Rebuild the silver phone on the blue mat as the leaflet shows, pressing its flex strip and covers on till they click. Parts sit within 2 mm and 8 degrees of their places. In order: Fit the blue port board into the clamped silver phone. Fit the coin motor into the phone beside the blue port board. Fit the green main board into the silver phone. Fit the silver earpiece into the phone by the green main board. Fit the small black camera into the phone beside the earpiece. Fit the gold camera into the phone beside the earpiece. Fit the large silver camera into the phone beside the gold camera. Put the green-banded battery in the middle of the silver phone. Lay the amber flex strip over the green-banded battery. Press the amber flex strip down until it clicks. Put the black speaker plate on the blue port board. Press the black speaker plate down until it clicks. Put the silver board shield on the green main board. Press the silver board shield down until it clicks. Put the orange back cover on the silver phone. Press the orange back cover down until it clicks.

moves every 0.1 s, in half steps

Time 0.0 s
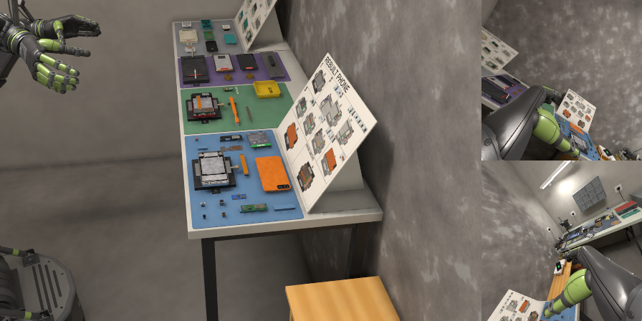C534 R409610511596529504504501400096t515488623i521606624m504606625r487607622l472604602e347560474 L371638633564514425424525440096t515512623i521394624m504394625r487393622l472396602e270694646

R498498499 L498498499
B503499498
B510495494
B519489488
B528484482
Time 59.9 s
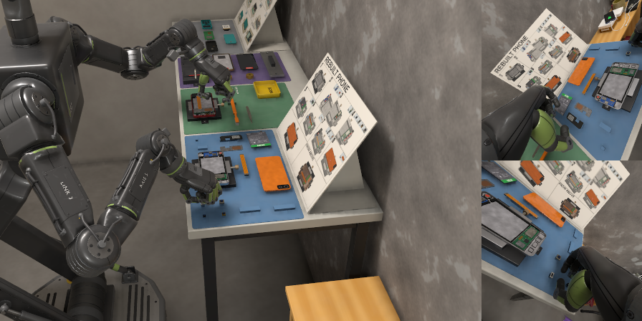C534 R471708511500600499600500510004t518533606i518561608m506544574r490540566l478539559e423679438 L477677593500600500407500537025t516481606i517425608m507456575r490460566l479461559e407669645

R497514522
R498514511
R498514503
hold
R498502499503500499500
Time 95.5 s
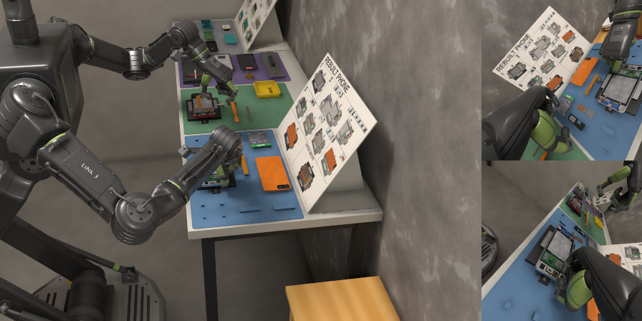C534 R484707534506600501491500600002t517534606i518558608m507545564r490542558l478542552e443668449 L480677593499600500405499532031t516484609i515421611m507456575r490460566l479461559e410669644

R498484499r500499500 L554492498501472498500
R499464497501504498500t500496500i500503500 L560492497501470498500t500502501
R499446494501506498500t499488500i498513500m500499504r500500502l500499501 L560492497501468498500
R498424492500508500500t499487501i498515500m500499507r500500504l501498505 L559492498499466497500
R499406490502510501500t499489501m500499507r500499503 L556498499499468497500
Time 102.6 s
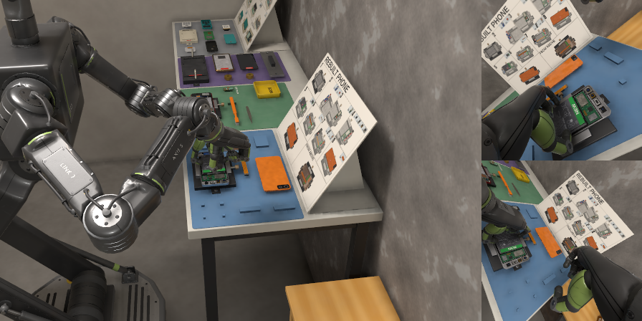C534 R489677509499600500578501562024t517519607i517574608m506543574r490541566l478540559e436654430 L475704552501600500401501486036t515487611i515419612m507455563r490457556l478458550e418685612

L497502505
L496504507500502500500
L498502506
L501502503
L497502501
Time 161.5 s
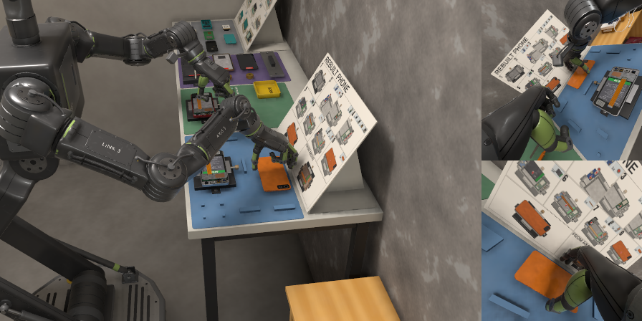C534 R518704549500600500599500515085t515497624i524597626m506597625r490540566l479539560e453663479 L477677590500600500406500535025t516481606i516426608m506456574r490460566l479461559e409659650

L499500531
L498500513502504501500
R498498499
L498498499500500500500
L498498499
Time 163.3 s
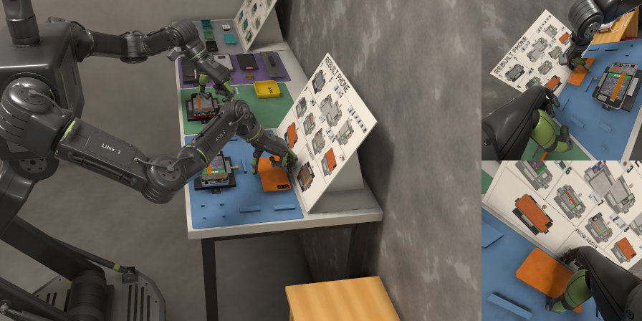C534 R518707549500600499599500514085t515497624i524597626m506597625r490540566l479539560e453665480 L477677593500600500408500538025t516481606i516426608m506456574r490460566l479461559e406658653

R499508497
R499502497
hold
Rt500506500i500496500m500495500
hold
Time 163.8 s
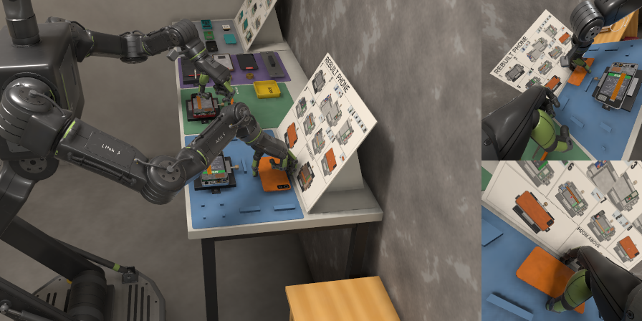C534 R518709549500600499599500514080t515500624i524594626m506595625r490540566l479539560e452666480 L477677593500600500408500538025t516481606i516426608m506456574r490460566l479461559e406658653

Rt500506500i500496500m500495500
Rt500506500i500496500m500495500
Rt500506500i500496500m500495500
Rt500501500i500501500m501500500
Rt500506501i500499500m500498500r500500499l500501499
Rt500510501i500497501m500496500r500500497l500500498
Rt500513500i500494500m500494499l501500497
Rr500500497l501500497
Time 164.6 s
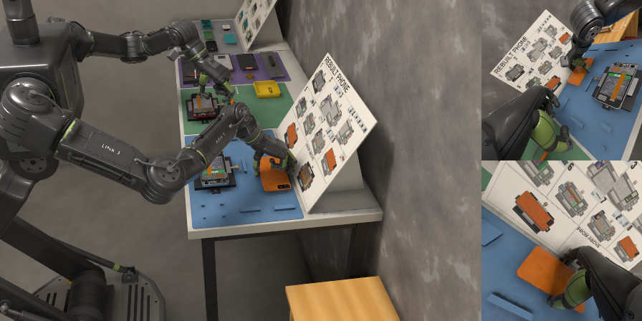C534 R518709549500600499599500514072t515505625i524592626m506592625r490540564l479539558e452666480 L477677593500600500408500538025t516481606i516426608m506456574r490460566l479461559e406658653

Rm500494500r500500497
Rr500500497l500500497
Rr500500497
Rt501511500r500500497l500500498
R497492498r500500497l500501498
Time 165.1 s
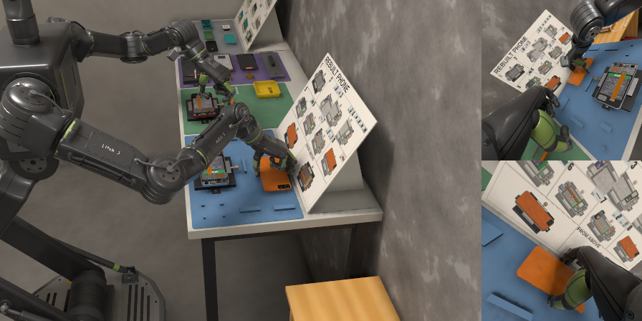C534 R518709549500600499599500514072t515505624i524592625m507592625r491540560l479539554e452666480 L477677593500600500408500538025t516481606i516426608m506456574r490460566l479461559e406658653

R497486498
R489472498
R477458499r499501498l500501498
R457450500e504488483
R436452503e502494479
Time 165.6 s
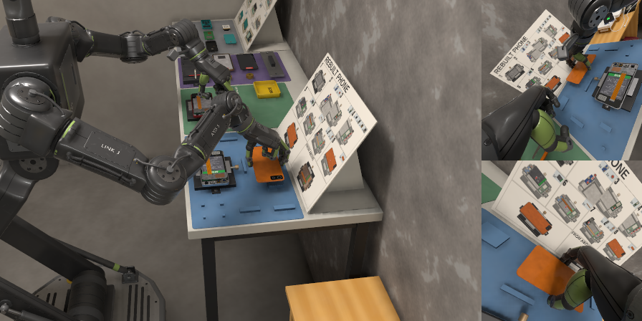C534 R511699549501600499599499514072t515505624i524592625m507592625r490541557l479541551e453664477 L477677593500600500408500538025t516481606i516426608m506456574r490460566l479461559e406658653

R420470502r500502499l500501499e494508479
R410490502e487520484
R407498503e484522487
R406500504e484522492
R408502504e485522497
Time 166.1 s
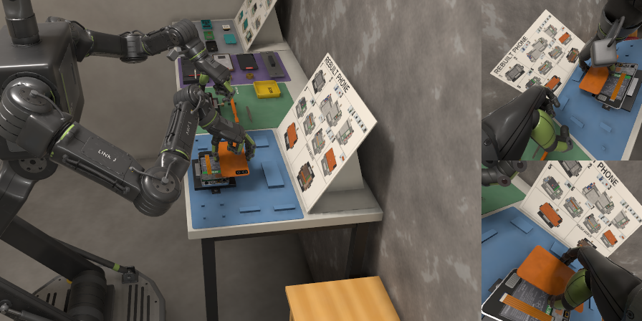C534 R487697550501600500599499514072t515505624i524592625m507592625r490542556l478542551e450668473 L477677593500600500408500538025t516481606i516426608m506456574r490460566l479461559e406658653

R414504503
R438516502
R467526499
R486522500
R496508499
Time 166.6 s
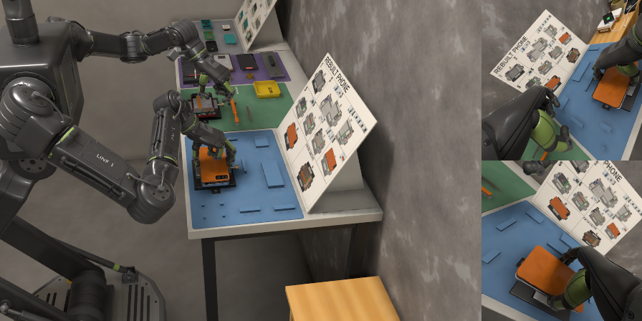C534 R476702550501600499599499514072t515505624i524592625m507592625r490542556l478542551e446673472 L477677593500600500408500538025t516481606i516426608m506456574r490460566l479461559e406658653

hold
hold
R498498496
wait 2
R498498499
R498500499
R498502499
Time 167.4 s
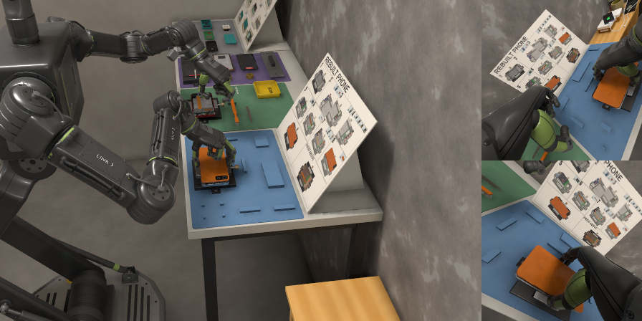C534 R476702550500600499599500514072t515505624i524592625m507592625r490542556l478542551e446674472 L477677593500600500408500538025t516481606i516426608m506456574r490460566l479461559e406658653

R498506499
R499506497
R499504497t501508500i499496500m499495499
Rt500503500i500499500m500498500
Rt500499500i500501500m500501500
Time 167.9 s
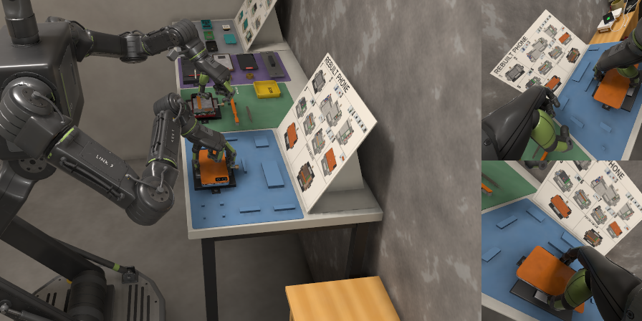C534 R476703550500600499599500514072t516504624i523591625m506591625r490542556l478542551e445674472 L477677593500600500408500538025t516481606i516426608m506456574r490460566l479461559e406658653

Rt500497500i500504500m500504500
Rt500496500i500505500m500505500
hold
Ri500501500m500503500
hold
R497496498m501502500
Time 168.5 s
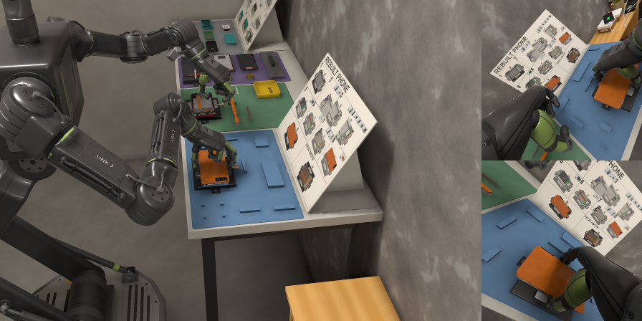C534 R476703550501600499599500514082t515499624i524596625m506597625r490542556l478542551e446674472 L477677593500600500408500538025t516481606i516426608m506456574r490460566l479461559e406658653

R497486498t500499500m501500500r500499502l500499501
R498474499m500498500r500499504l500499504
R499476497l500499503
R499484497500498500500t500507500i500493500m499494500r500499508l501498508
R499492497500494500500t500513500i500487500m500488500r500499507
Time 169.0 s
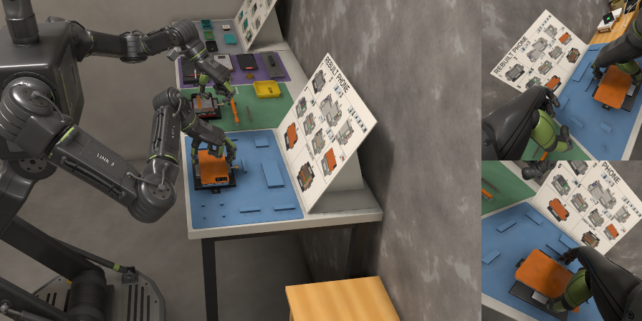C534 R476699550500600499599500514080t515499624i524595625m506595625r490541561l478540555e447673473 L477677593500600500408500538025t516481606i516426608m506456574r490460566l479461559e406658653

R499496497500486500500t500513500i500488500m500488500
R498498499500478500500t500512500i500488500m500488500
R498498499500472500500t500511500i500488500m500488500
R498498499503468499500t499500500i500499500m500499500e503486466
R499496497503466499500t500504500i500498500m500498500r500500499l500500499
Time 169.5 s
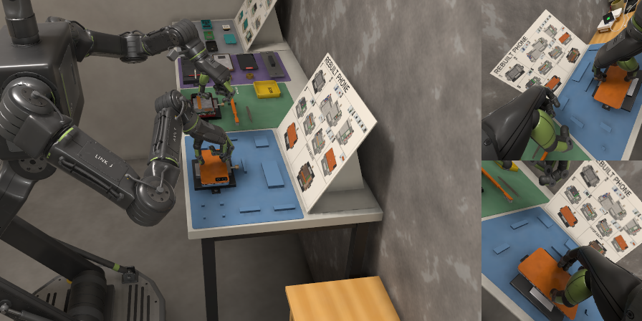C534 R476699550501600500593500536044t515517624i524576625m506577625r490540566l479539560e447671467 L477677593500600500408500538025t516481606i516426608m506456574r490460566l479461559e406658653

R499498497500466500500i500496500m500495500r499500500l500500499
R499498497500466500500i500495500m500495500r499500500l500501500
R499498497500466500500t500504500i500495500m500495500r500500501l500500501
R498498499500468500500t500504500i500499500m500499500r501500500l501500500
R498498499502474501500t500502500i500499500m500499500
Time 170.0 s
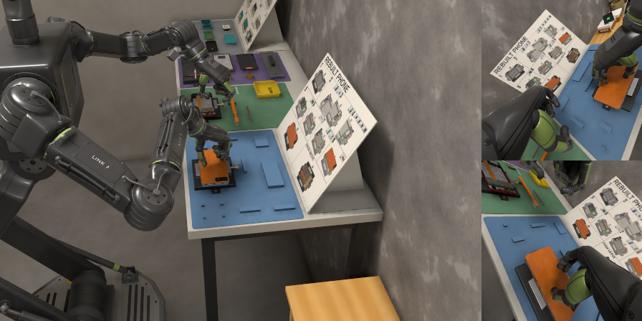C534 R476699550500600499577500564037t515520624i524573625m506573625r490540566l479539560e448667460 L477677593500600500408500538025t516481606i516426608m506456574r490460566l479461559e406658653

R499498497502480501500t500503500i500498500m500498500r500500499l500500499
R498498499500486500500t499500500i500499500m500499500r499500500
hold
R497498498500498500500t500499500i500501500l500500501
hold
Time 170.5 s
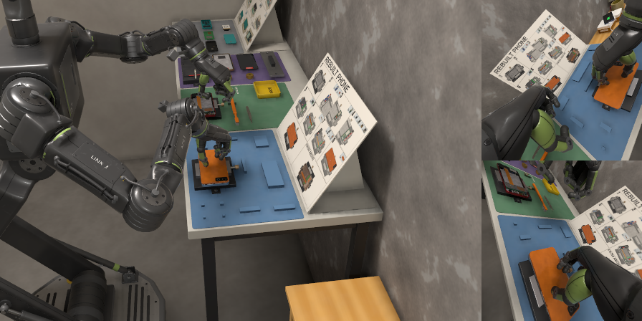C534 R476699550500600499570501572035t515521624i524572625m506572625r490540566l478539559e448666458 L477677593500600500408500538025t516481606i516426608m506456574r490460566l479461559e406658653

R498502499
R498506499
R498508499
R499506497
R499506497
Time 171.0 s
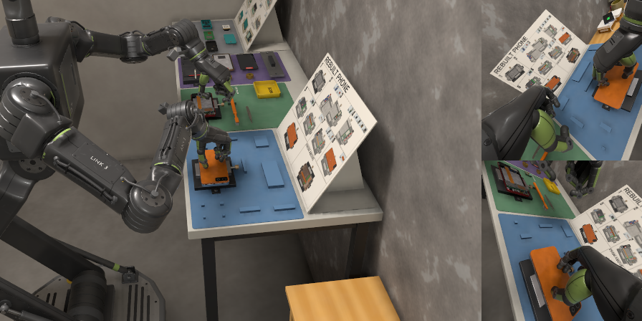C534 R476701550500600500570500572036t515521624i524572625m506572625r490540566l478539560e447667458 L477677593500600500408500538025t516481606i516426608m506456574r490460566l479461559e406658653

R498506499
hold
hold
R498510499
R497516498
R498524496t500501500
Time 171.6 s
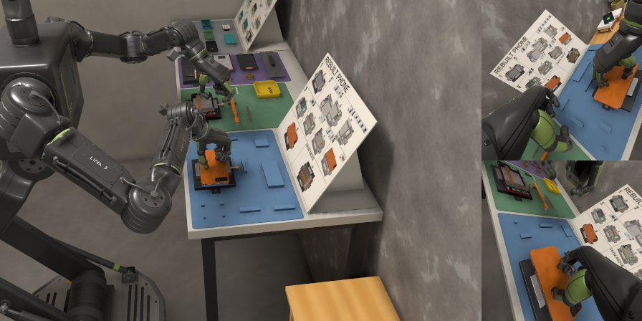C534 R476701550500600500570500572036t515520624i524572625m506572625r490540566l478539560e447667458 L477677593500600500408500538025t516481606i516426608m506456574r490460566l479461559e406658653

R498530496m500501500
Rt501502500
hold
R498518496t501505500i500498500m500498500l501500499
R496508495t501511499i500495499m500495499r500500497l501500497
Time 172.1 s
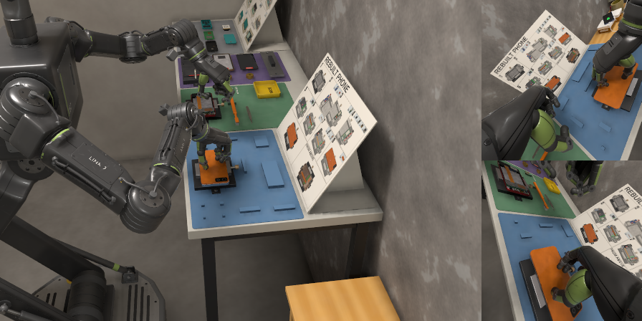C534 R476702550500600500569501572037t515520624i524572625m506572625r490540566l478539560e447667458 L477677593500600500408500538025t516481606i516426608m506456574r490460566l479461559e406658653

R498498496t502518497i499491499m500492498
R497492498
Rt500494501i500505501m500505501r500500502l500500502
R496496499i501508501l500500502
R498504499
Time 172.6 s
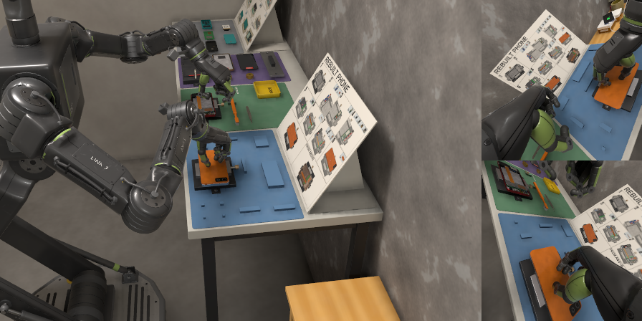C534 R476701550500600499570501572029t516526624i523570625m506570625r490540565l479539559e447667458 L477677593500600500408500538025t516481606i516426608m506456574r490460566l479461559e406658653

R499506497t499495501l500500501
hold
hold
R498492499
R499478497t499493500i500505500m500505500
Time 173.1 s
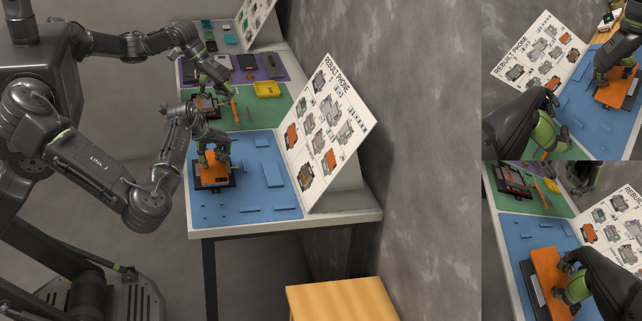C534 R476700550500600499570501572036t515522625i524573625m506572625r490540566l478539560e447667458 L477677593500600500408500538025t516481606i516426608m506456574r490460566l479461559e406658653

R500462493502500497500t500482499i500517500m500517500
R502448487503502495500t500483500e510474485
R504428479506502492500t500488500
R507412476507502490500t500496500m500504500
R511412466509504489500
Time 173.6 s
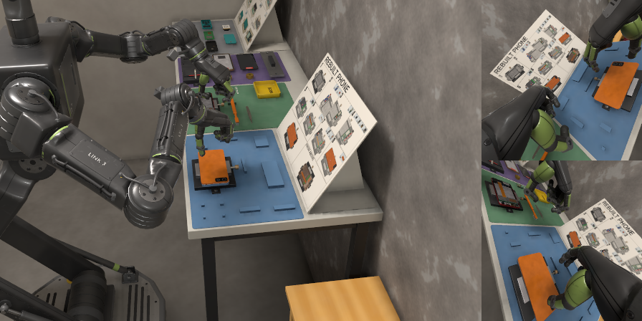C534 R478682546507600504571492570069t515505625i524589625m506589625r490540566l478539560e449660454 L477677593500600500408500538025t516481606i516426608m506456574r490460566l479461559e406658653

R513424458511506488500
R516454448513508480500
R520482441517508475500
R522498435519510474500
R524504432521510473500
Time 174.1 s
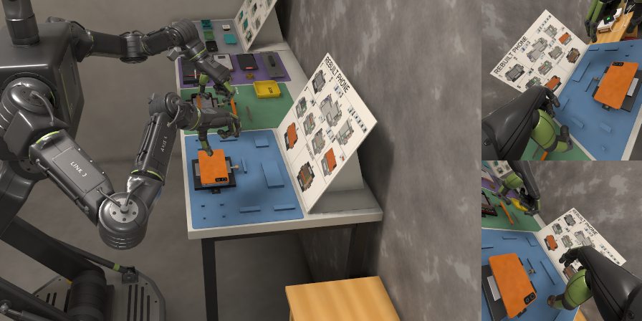C534 R485674531527594518572467561070t515505624i524589625m506589625r490540566l478539560e440658437 L477677593500600500408500538025t516481606i516426608m506456574r490460566l479461559e406658653

R524506432521510473500
R523506433519510472500
R523508433519510472500
R523508433521510473500
R524508435521510473500
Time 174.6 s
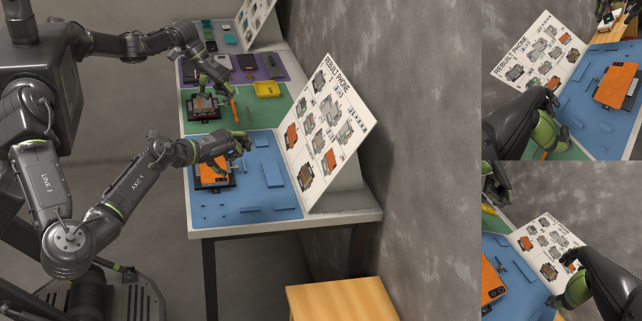C534 R493676513553579532565439545070t515505624i524589625m506589625r490540566l478539560e418660420 L477677593500600500408500538025t516481606i516426608m506456574r490460566l479461559e406658653

R523508436519508472500e431518478
R523506441518508473500
R521506444517508475500
R516506455512508482500
R509506468509506487500
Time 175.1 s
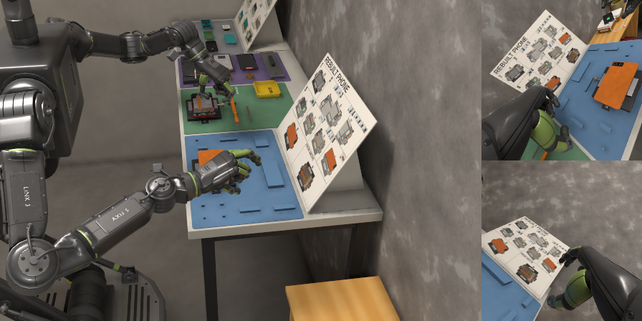C534 R499677498570561538553420530070t515505624i524589625m506589625r490540566l478539560e400670418 L477677593500600500408500538025t516481606i516426608m506456574r490460566l479461559e406658653

R507502483506504492500
R504502491502502497500
hold
hold
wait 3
R498496503
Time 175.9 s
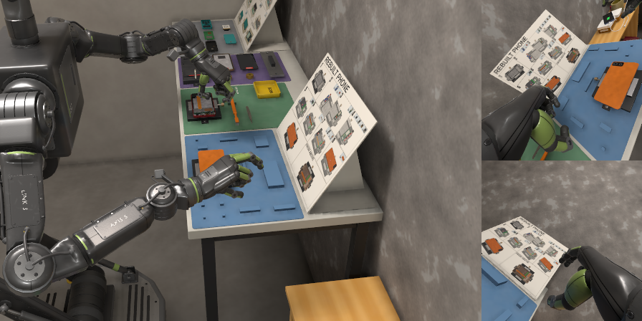C534 R501678496572558538551419528070t515505624i524589625m506589625r490540566l478539560e397675421 L477677593500600500408500538025t516481606i516426608m506456574r490460566l479461559e406658653

hold
R496498502
hold
hold
hold
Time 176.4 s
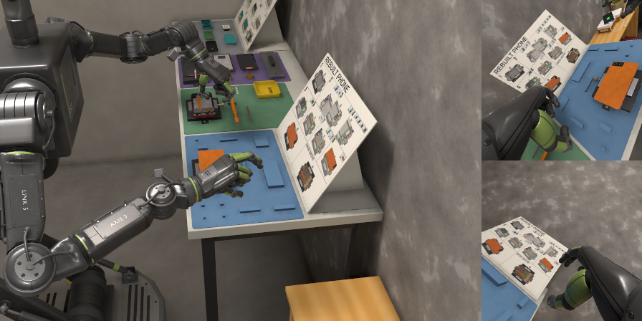C534 R500678497572558538551419528070t515505624i524589625m506589625r490540566l478539560e397675421 L477677593500600500408500538025t516481606i516426608m506456574r490460566l479461559e406658653

hold
hold
hold
hold
hold
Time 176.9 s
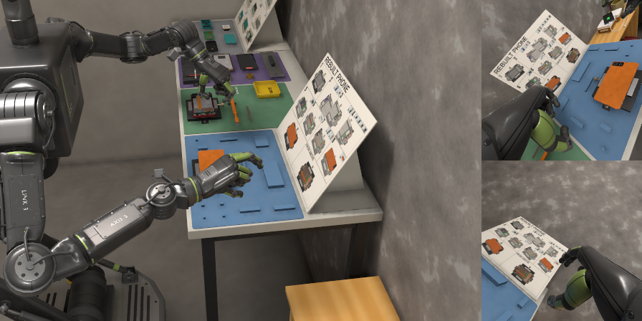C534 R500678497572558538551419528070t515505624i524589625m506589625r490540566l478539560e397675421 L477677593500600500408500538025t516481606i516426608m506456574r490460566l479461559e406658653

done
